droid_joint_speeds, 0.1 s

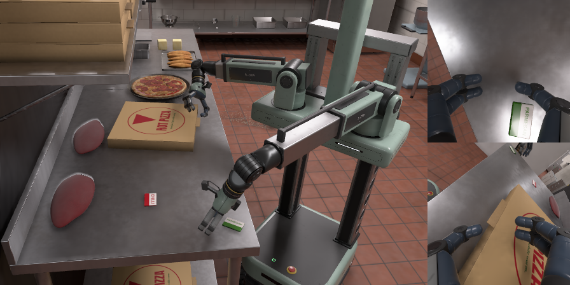R joints 79 83 24 51 -107 -67, 298 -479 64, 66 50 -56, 74 -31 60, 50, tips 0 -34 131, 12 33 132, -12 33 132. L joints -10 89 267 21 -76 24, 769 -43 26, 17 -38 -91, -95 -30 -6, 50, tips 0 34 131, 12 -33 132, -12 -33 132. Torso joints 644. Camera 1465 472 845, -69 -50 -52, -61 79 4

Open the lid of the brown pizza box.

[0.01, 0.00, -0.001, 0.00, -0.01, -0.01, 0.60, 0.000, 0.000, 0.000, 0.000, 0.000, 0.000, 0.000, 0.000, 0.000, 0.05, 0.03, -0.037, 0.09, -0.06, -0.13, 0.60, 0.000, 0.000, 0.000, 0.000, 0.000, 0.000, 0.000, 0.000, 0.000, 0.000]
